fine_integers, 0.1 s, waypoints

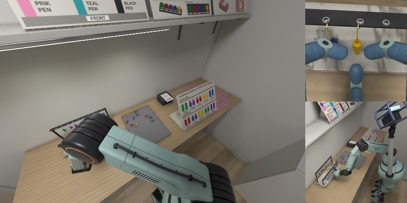R 554 376 54, 85 1 -52, -23 -89 -39, 23, tips 0 -20 133, 17 10 133, -16 9 132. Base. Camera 42 167 739, 61 -38 -70, -53 -85 0
55415,37642,5413,-24888,5890,-13876,2320,0,-2014,13267,1739,992,13302,-1609,940,13215,0,0,0

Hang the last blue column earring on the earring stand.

52601,36250,6952,-24609,7451,-13304,2398,0,-2042,13269,1797,1016,13302,-1641,970,13205,0,-38,0
